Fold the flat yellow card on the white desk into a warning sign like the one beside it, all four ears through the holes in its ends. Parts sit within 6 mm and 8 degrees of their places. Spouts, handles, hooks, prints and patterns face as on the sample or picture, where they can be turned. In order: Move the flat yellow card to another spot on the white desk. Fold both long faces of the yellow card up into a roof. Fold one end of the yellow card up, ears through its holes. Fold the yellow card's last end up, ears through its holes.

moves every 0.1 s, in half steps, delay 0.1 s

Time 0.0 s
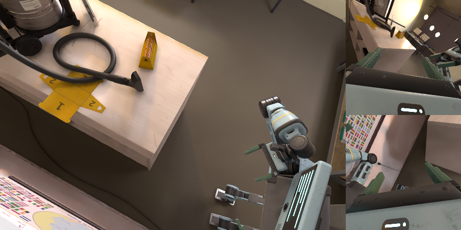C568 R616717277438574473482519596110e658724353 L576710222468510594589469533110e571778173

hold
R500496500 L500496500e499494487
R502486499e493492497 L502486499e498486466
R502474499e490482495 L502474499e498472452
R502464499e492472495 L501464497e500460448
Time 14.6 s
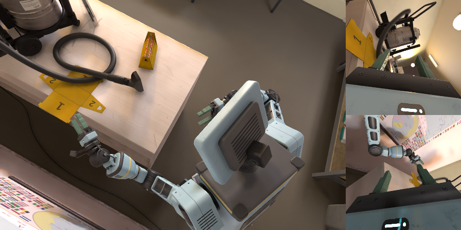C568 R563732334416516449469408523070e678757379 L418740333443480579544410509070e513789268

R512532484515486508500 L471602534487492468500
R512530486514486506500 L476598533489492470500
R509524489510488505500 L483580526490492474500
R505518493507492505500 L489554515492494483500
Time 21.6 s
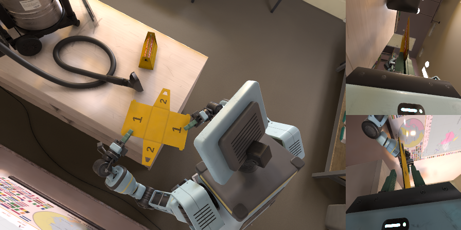C568 R548752326420500440501400499040e665781365 L484751324554500584500400500002e509794245

R501500499500500500460
Re503496506
hold
hold
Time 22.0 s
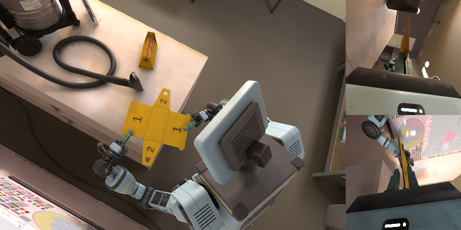C568 R548753326420500440501400499013e665781366 L484751324554500584500400500002e509794245

hold
hold
hold
hold
R500492503499502490500 L500496503500500506500
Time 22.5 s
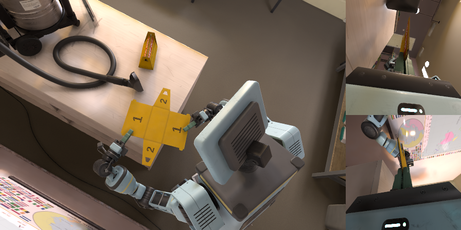C568 R548752326420499440501400500002e665781366 L484751324554500584500400500002e509794245

R500484506495502480500 L501492507502502514500
R500478508494504473500 L501488513503504521500
R500480508493506469500 L503490516505506523500
R497482511493506466500 L506494522504506526500
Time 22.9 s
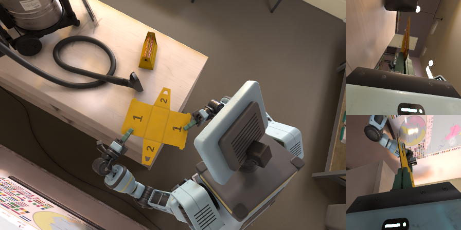C568 R548749326420507440489401503002e664774371 L484749325555503583509400498002e507793246

R495484515492508464500 L507498526506508527500
R494486517492510464500 L510498532507510529500
R493492520490510466500 L511502533508512530500e487484531
R490494522489510464500 L513504535508512530500
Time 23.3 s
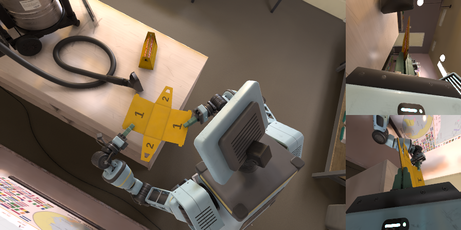C568 R548745329421523444465407511002e661764379 L485748331558510581528404491002e503789250

R489496524489512464500 L514506536510512532500
R486498523487512465500 L515508535510512532500
R486502526487512465500 L515510535508512530500
R486502526487512468500 L517510533510512529500
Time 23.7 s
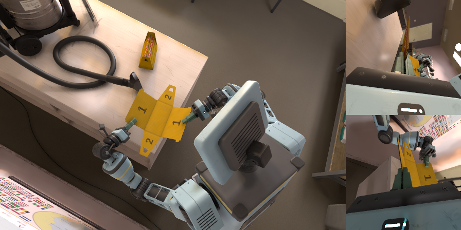C568 R546745334425539447443421522002e656756383 L488749339561517577547414482002e501786256

R485504528487512468500 L517514533511512527500
R482508530486514467500 L518516535511514527500
R481512533485514468500 L518520535510514526500
R481518536484514471500 L520524536512514525500
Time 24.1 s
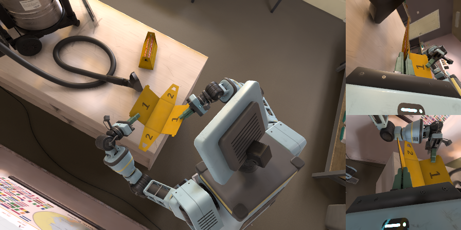C568 R543745339432551448428440535002e650750385 L491752346563523574561427470002e500784261

R483524537484514471500 L521528538512514525500
R481526539484514471500 L520530536513514523500e510496526
R481528539483514469500 L520532534512514522500
R481526539482514471500 L519530526513512520500
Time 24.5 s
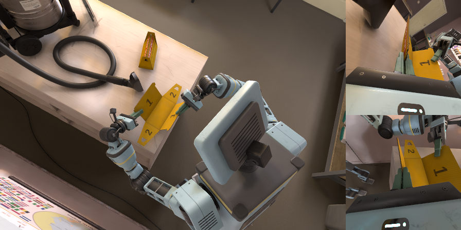C568 R539750347440559446420463547002e644747385 L495757354565528571570442459002e501783265

R478524536482512471500 L516526521513510520500
R477522531482510471500 L514522512512508519500
R477518529482508471500 L511518506512508516500
R476516527482506471500 L510514502511506515500
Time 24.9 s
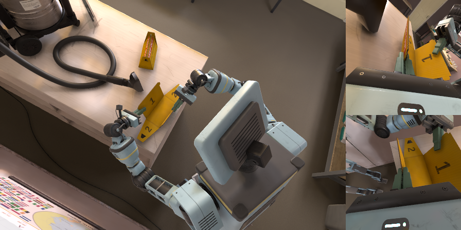C568 R534755354452564440418490556002e636745384 L498763360565531569575457449002e503783267

R476516527480506472500 L508512500509504513500
R478516523481506474500 L507510496507504510500
R481520520484504477514 L506508495507502507500
R484518518 L503508494503502506500
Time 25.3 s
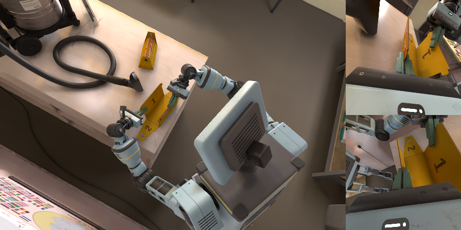C568 R529758358465564431419516557002e624741381 L500765360563532570577468445002e504784266

R485508511500504503518
R487500506511502515500
R487496506517500522515
R485494508521500526500 L501508499500502503500
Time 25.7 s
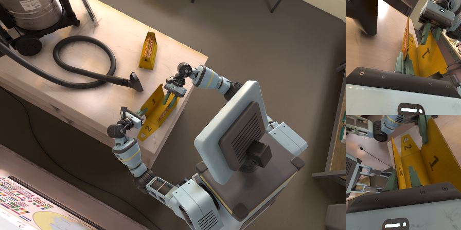C568 R527760361465564431420518557029e620741379 L500765360563532571578470445002e505785265

R484492506523500528516
R484492506524500527500 L503508497501502504500
R486490505524502527514 L503506497501502504500
R487486504524502527500 L504506499503502506500
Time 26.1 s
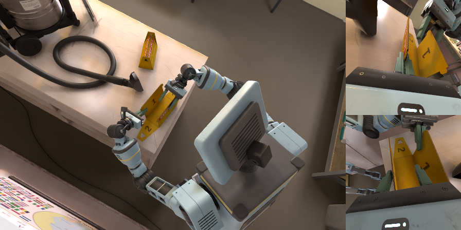C568 R524759363452566442419492558059e625742381 L501765360563532571578472444002e505785265

R487486504524500527512 L506506497505502509500
R487484504523500528500e527500508 L509506495508500515500e512512492
R490484501521502527505e527502508 L510506493512500519500
R492484500519502521500 L516506491516502523500
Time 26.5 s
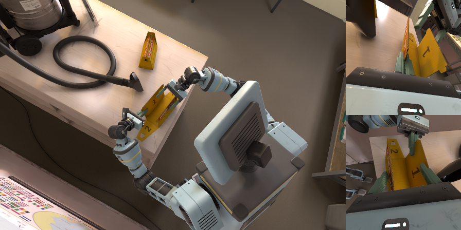C568 R521756363438564454424465554085e630742383 L501765359560533572580479443002e505786264

R493490498512502513500 L517506490519502526500
R494496500506502503500 L517508490518502529500
R496502498500502494491 L519510488518502529500
R496506498495502491500 L519512488520502528500
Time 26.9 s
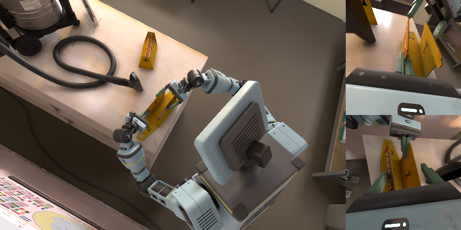C568 R520753363431562462428453551090e633742384 L504764357554534577581503442002e508789260

R497510500489502485483 L517512490520502528500
R501512499484500479500 L516514491516502523500e521518478
R503514497480500475486 L515514492512502519500e521516484
R503516497479502471500 L512512495509502516500
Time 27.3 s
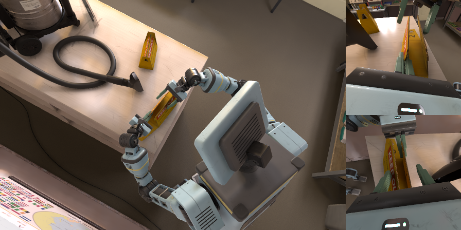C568 R520755362438566457424464554068e629741383 L508765354547532582578528445002e511793254

R504516496479500471490 L509512495507502510500
R503514497479500471500 L506510497503502506500
R503514497480500472500
R501510499488500484500
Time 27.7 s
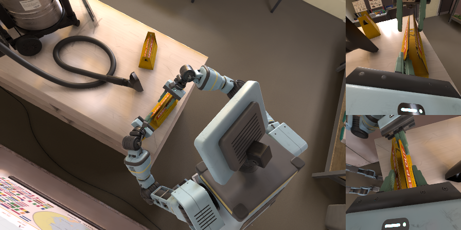C568 R521758362453571447419491558046e622738381 L509765353543532584575539447002e513795252

R500506500
hold
hold
R497504503500500500489 L500508500497502497500
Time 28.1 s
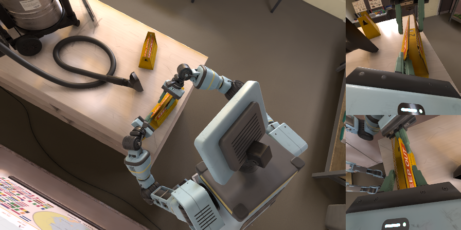C568 R522759361459571443419500558046e620738380 L509766353543532584575539447002e513795252

R494506505
R496508504
R497508503
hold
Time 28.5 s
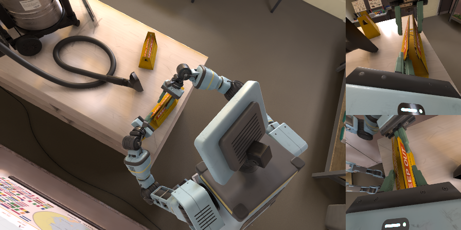C568 R521760362459571443419500558046e619738379 L509765353544532584575539446002e513795252

R499502501
hold
R499500501500502500486
hold
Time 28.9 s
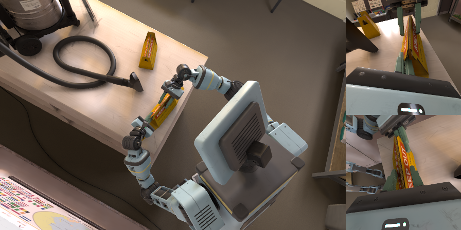C568 R521760362459571443419500558031e619738379 L509765353544531584575539447002e513795252

L503508500
R497500503500500500500
hold
hold
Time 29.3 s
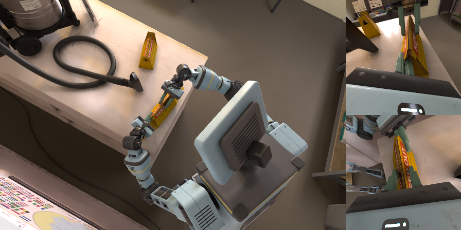C568 R521761362459571442419501558030e619738379 L509765353543532584575539447002e513795252

L500508503499502499512
L496508504
L490502498500502500500
L485496484501500501500
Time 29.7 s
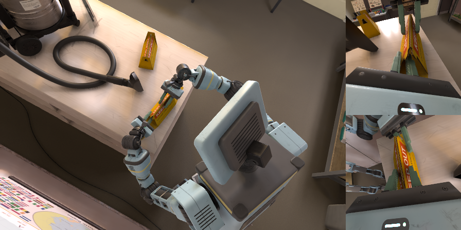C568 R521761362459571443419500559029e619738379 L508766354544532584575539446014e513795252

L475496466501500501500
L466496450499500501508
L456498434494498497500e482496457
L453500421488498490500e481494450
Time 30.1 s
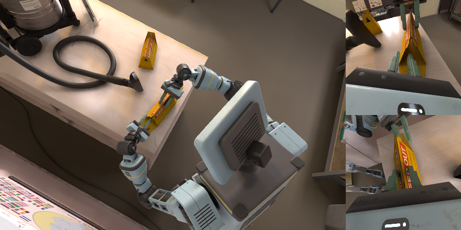C568 R521760362459571443419500559029e619738379 L502766345543533584575539446022e510794247

L453502413481498482500e476488446
L459506413476498476500e474484448
R500500500 L466510418473500473500e478484452
R500492500 L474514429474500475500e483486461
